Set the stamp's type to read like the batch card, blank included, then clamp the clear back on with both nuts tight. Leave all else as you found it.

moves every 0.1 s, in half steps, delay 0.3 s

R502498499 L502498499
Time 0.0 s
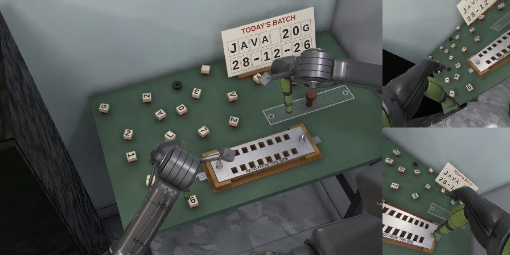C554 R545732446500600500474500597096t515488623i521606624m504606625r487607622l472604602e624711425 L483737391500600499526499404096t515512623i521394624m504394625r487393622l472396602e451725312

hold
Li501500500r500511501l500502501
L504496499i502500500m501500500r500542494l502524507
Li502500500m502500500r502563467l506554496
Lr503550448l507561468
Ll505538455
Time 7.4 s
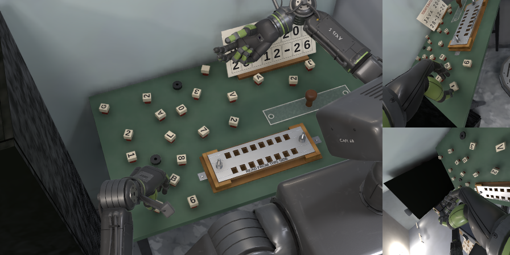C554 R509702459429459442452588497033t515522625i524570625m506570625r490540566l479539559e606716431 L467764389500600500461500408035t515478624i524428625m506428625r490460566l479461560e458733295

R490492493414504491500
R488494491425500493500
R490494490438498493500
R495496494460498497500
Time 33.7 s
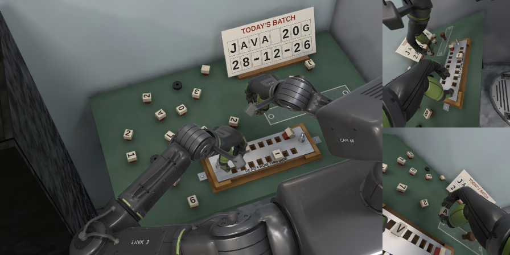C554 R530753451494599513459485590020t515528624i524564625m506563625r490542556l478542551e612744409 L512758409508600495439501421033t515477624i524429625m507429625r490459566l479461559e443719337

R500536473 L445514456506540505500
R502534489 L462526468504530502500
R502522499 L483532483501516502500
R502508499 L495530494500506503500
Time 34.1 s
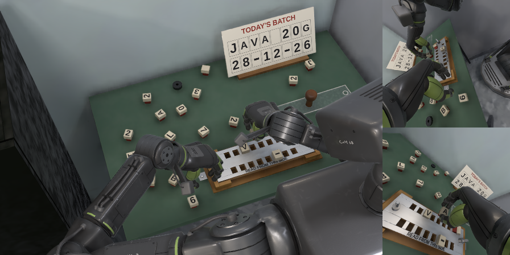C554 R528757434495599514467486593020t515528624i524564625m506563625r490542556l478542551e607749402 L495758395501600498412500452033t515477624i524429625m507429625r490459566l479461559e437706322

R502500499 L500518497
hold
L502500499
hold
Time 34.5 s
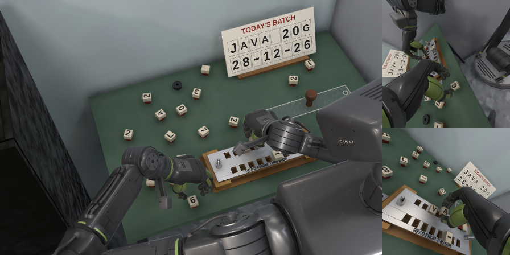C554 R528763432496599513468486594020t515528624i524564625m506563625r490542556l478542551e608751399 L489766391500600500406500465033t515477624i524429625m507429625r490459566l479461559e437706318

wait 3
L504496499
R504498499 L506498501
L506498501
hold
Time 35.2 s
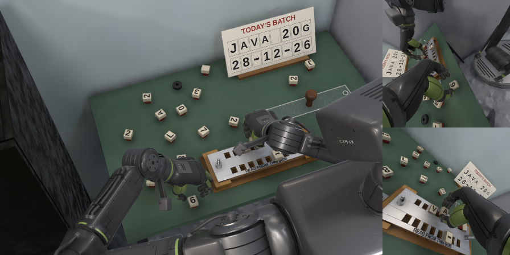C554 R528763432496599513468486594020t515528624i524564625m506563625r490542556l478542551e608751399 L489766391500600500406500465033t515477624i524429625m507429625r490459566l479461559e437706319

hold
hold
hold
hold
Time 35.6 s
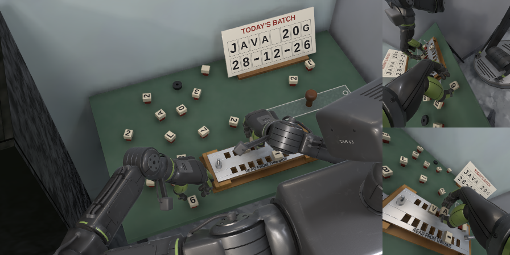C554 R528763432496599513468486594020t515528624i524564625m506563625r490542556l478542551e609751399 L490766391500600500406500465033t515477624i524429625m507429625r490459566l479461559e437706319

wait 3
R499500498497496502500 L499500496500502500500
R497502500495492504500 L497502492
R498506501 L498502491500502500500
R500510500 L500504493
R502516499 L499510496500502500500
R503518498 L500516497
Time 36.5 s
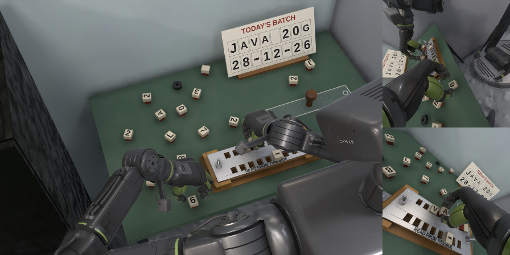C554 R527763432494599511464488593020t515528624i524564625m506563625r490542556l478542551e609751400 L489767390500600500406500466033t515477624i524429625m507429625r490459566l479461559e437706318

R503514498 L502518499
R503508498 L503516500t500495500i500504500m500505500
R502502499 L503512500
R502500499 L502508499t500495500i500504500m500505500
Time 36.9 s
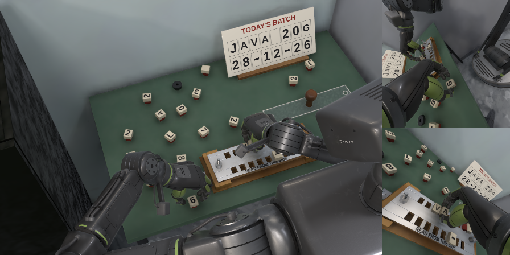C554 R527767432494599511465488593020t515528624i524564625m506563625r490542556l478542551e611752398 L488770390500600500406500467033t515477624i524429625m507429625r490459566l479461559e437707318

Lt500496500i500504500m500505500
Lt500496500i500504500m500505500
Lt500496500i500504500m500505500
Lt500501500i500504500m500499500
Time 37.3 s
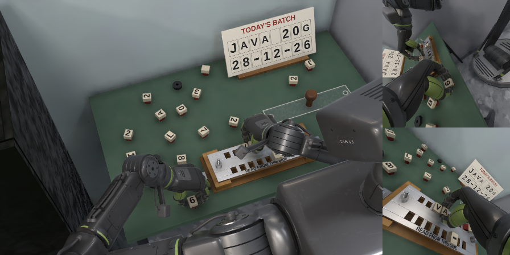C554 R527768432494599511465487593020t515528624i524564625m506563625r490542556l478542551e611752398 L488772390500600500406500467022t515472624i524434625m507435625r490459566l479461559e437708318

Lt500496499i499501500m500502499
Lt500491497i499502499m499504498r500500498l500500499
Rt501509498i500496499m500496499r500501500 Lt501486496i499503499m499506498r500500497l500500497
Rt500503500i500499500m500499500 L503492498t501488497i499504499
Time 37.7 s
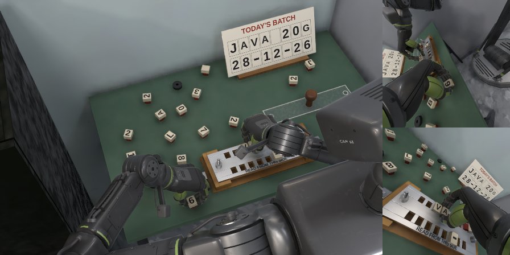C554 R527768432494599511465487593020t515528624i524564625m506563625r490542556l478542551e611752398 L489772390500600500406500467020t515472625i524437626m507437626r490459566l479461559e437708318

Rt500499500i500501500m500501500r500499500 L503484498i499506498r500500497l501499498
Rt500497500i500503500m500503500r500499500 L503472500r500500497l501499498
R503496500t500495500i500505500m500505500 L503460500m500507497l501499498
R504486502 L510454503m500506498r500500497l500500498
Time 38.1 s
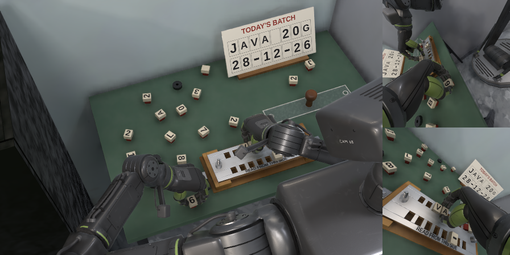C554 R527768432494599511465488593022t515527624i524564626m506564626r490542556l478542551e611752398 L489771390500600500406500467018t515469624i523436626m506437625r490459563l479460556e437707318

R509472508500504500500t500499500i500503500m500503500r500500503l500499501e493490515 L520454507
R520458527500514500500r500499503l500498505e489486523 L544452520i500505499r500499497l500500498
R534452550499524498500t500499500i500502500m500503500r500499507l500499504e487484527 L568454535
R548468572496534498500i500502500l501498504e492484523 L589462546
